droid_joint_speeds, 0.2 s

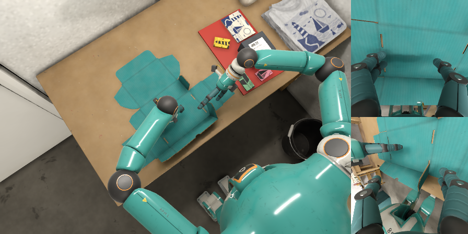R joints 65 64 -46 105 -73 66 -49, 463 -112 116, -4 65 -76, 7 -76 -65, 124, tips 0 -71 146, 12 70 147, -12 71 147. L joints 102 42 -90 88 -87 71 -18, 510 55 49, 1 -5 -100, 8 -100 5, 100, tips 0 60 146, 12 -57 147, -12 -57 147. Torso joints 450. Base. Camera 289 199 1112, 20 -15 -97, -61 -79 0

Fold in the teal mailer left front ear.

[0.00, 0.01, 0.00, 0.01, 0.00, 0.00, 0.00, 0.00, 0.000, -0.015, -0.003, 0.000, 0.014, -0.004, 0.000, 0.010, -0.004, -0.19, 0.93, 0.20, 0.81, 0.00, -0.39, 0.14, 0.33, 0.000, -0.018, -0.002, 0.000, 0.035, -0.002, 0.000, 0.031, -0.002, 0.000, 0.000, 0.000, 0.00]
